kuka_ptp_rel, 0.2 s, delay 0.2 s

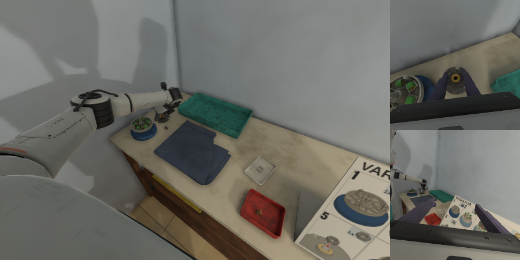R joints 166 28 77 133 -130 -112 2, 207 -379 349, 84 53 -13, 53 -85 2, 128. L joints 74 38 -90 55 -139 76 98, 643 505 34, 26 62 -74, 93 -38 0, 42. Torso joints 356. Base. Head 26 44. Camera 144 36 529, 65 31 -69, 44 -90 0

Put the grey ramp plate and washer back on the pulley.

R: PTP_REL {A1 -0.02, A2 0.00, A3 0.05, A4 -0.01, A5 0.04, A6 0.01, A7 0.03}
L: PTP_REL {A1 -0.20, A2 -0.26, A3 -0.04, A4 -0.44, A5 -0.05, A6 -0.28, A7 0.04}
L: GRIP(36.8)
